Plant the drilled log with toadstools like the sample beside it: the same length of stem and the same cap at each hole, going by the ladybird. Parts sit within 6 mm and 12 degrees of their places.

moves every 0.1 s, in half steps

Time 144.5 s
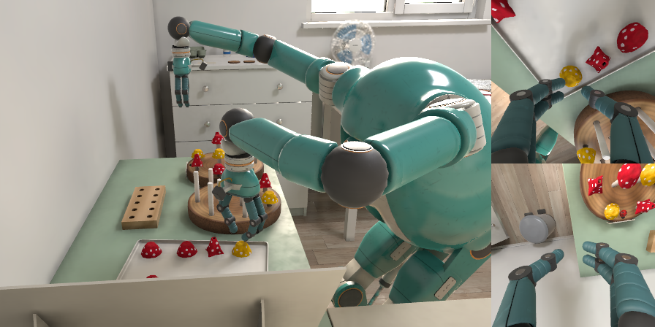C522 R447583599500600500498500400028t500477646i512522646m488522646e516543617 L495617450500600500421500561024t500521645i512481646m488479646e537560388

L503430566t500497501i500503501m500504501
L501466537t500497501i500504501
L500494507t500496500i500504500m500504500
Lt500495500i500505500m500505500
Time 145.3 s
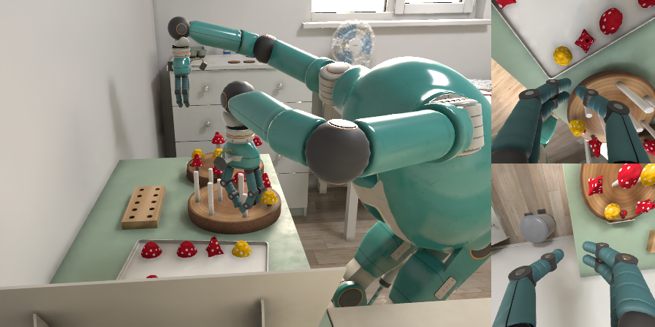C522 R447583599500600500498500400028t500477646i512522646m488522646e516543617 L495608459500600500421500561006t500512645i512490647m488488647e532555394

Lt500495500i500505500m500505500
L501500496500498500500t500510500i500490500m500491500
L499500487500494500500t500520500i500480500m500482500
L498504482500490500500t500525500i500475500m500474500
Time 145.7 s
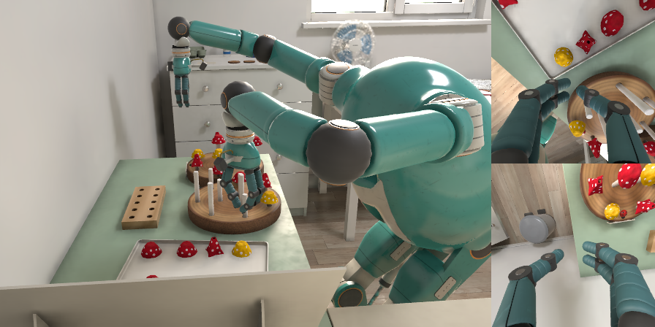C522 R447583599500600500498500400028t500477646i512522646m488522646e516543617 L495608457500600500420500559017t500518646i512484647m488484647e533555393

L498510479500486500500t500519500i500480500m500481500
L498518474500482500500
L498528472500478500500
L498532472500478500500
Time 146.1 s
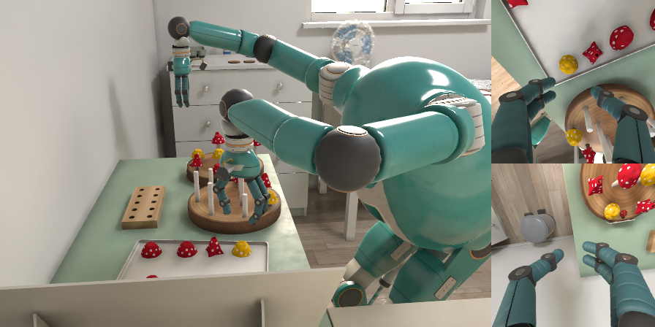C522 R447583599500600500498500400028t500477646i512522646m488522646e516543617 L495612452500600500413500549054t500536646i512465647m488465647e535556389

L498530474500484500500
L499524480500488500500
L499518484500490500500
L500512490
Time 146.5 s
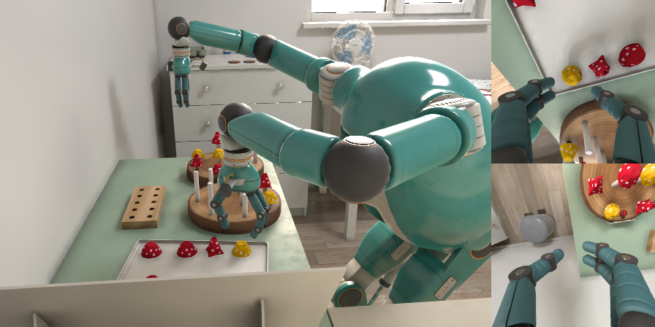C522 R447583599500600500498500400028t500477646i512522646m488522646e516543617 L494617448500600500408500539055t500537646i512465647m488465647e538559387

L501506496500498500500
hold
L500500500
hold
L500510500t500495500i500505500m500505500
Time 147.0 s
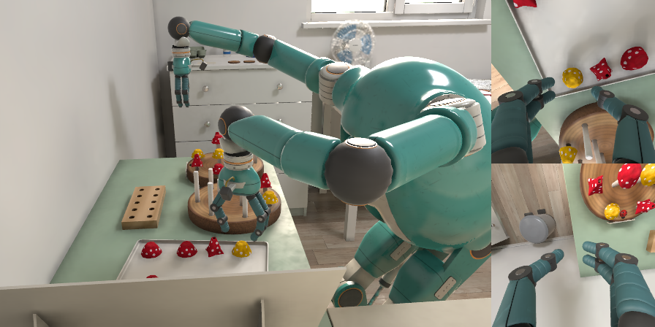C522 R447583599500600500498500400028t500477646i512522646m488522646e516543617 L495618447500600500408500538055t500537646i512465647m488465647e538559386

L499526502499500502500
L499538502t500495500i500505500m500505500
L500542500t500495500i500506500m500506500
L500536500t500495500i500506500m500506500
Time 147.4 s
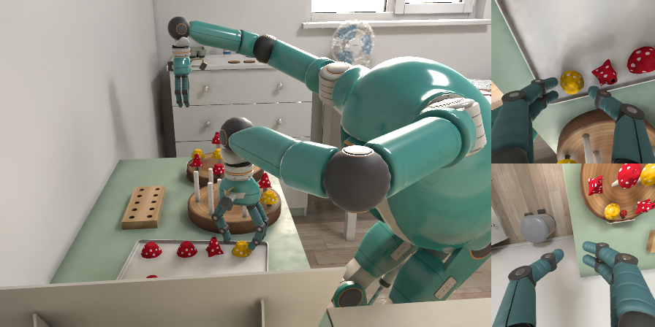C522 R447583599500600500498500400028t500477646i512522646m488522646e516543617 L494625447500600500408500539044t500531646i512470647m488470647e538563386

L500526500t500494500i500506500m500506500
L500514500t500494500i500506500m500506500
L500506500t500494500i500506500m500506500
Lt500499500i500503500m500506500
